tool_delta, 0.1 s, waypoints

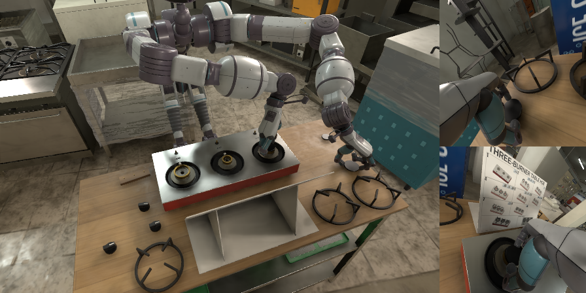R 174 719 719, -1 100 -1, -51 -1 -86, 27, tips 25 26 134, 25 91 135, 9 55 78. L 526 811 697, 2 100 -1, -93 3 37, 33, tips 23 -22 139, 23 -95 141, 8 -54 91. Base. Camera 817, -2 70 71, 100 2 0

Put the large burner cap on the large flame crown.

R501500499500500500501t500499500i500500500m500500500 L499499506500500500484t502482497i503518495m500501498 B500500500
